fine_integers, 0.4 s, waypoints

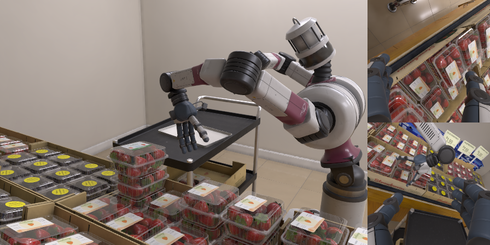R 492 156 1185, 21 95 -25, 82 -4 57, 88, tips 0 -56 145, 23 49 147, 0 49 147, -23 49 147. L 456 434 1021, -53 17 -83, -71 45 55, 126, tips 0 76 145, 23 -74 147, 0 -74 147, -23 -74 147. Camera -102 1340 1436, 53 -79 -30, -83 -56 -1
49217,15606,118452,-12003,-18275,-15919,8771,0,-5601,14544,2303,4940,14651,0,4940,14651,-2303,4940,14651,45637,43398,102117,13387,-23216,-6053,12610,0,7597,14490,2303,-7408,14653,0,-7408,14653,-2303,-7408,14653

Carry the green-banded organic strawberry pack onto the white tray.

51854,25253,110363,-8358,-21629,-18864,8223,0,-5197,14539,2303,4886,14649,0,4886,14649,-2303,4886,14649,53792,47021,108227,18327,-23155,-2503,12610,0,7551,14476,2303,-7410,14652,0,-7410,14652,-2303,-7410,14652
